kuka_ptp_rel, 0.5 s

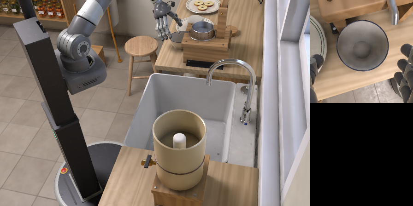R joints -19 52 15 79 150 -74 52, 696 181 456, 23 -47 -85, -90 -44 0, 139, tips 0 -83 176, 30 79 179, 0 80 178, -30 80 179. Torso joints 868. Camera -226 -1270 1520, 33 64 -70, 86 -51 -6

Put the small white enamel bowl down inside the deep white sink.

PTP_REL {A1 2.48, A2 4.55, A3 -1.56, A4 -0.62, A5 -4.68, A6 5.88, A7 -1.42}
GRIP(132.9)
SET_thumb({thumb_x 0.0, thumb_y 1.2, thumb_z -0.1})
SET_index({index_x 0.0, index_y 1.2, index_z -0.2})
SET_middle({middle_x 0.0, middle_y 0.0, middle_z -0.6})
SET_ring({ring_x 0.0, ring_y -0.3, ring_z -0.7})
